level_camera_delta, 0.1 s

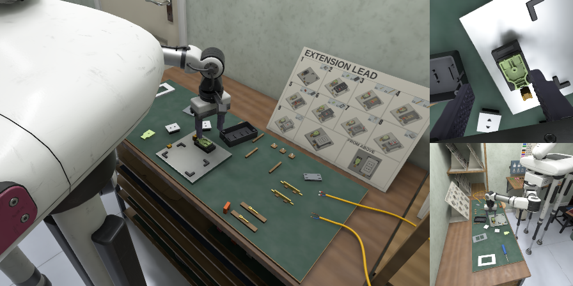R -3 554 706, -1 100 0, -83 -1 -55, 65. Base. Camera 636, 2 65 76, 100 -2 0

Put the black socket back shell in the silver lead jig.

R523500514499546500516 B500500500
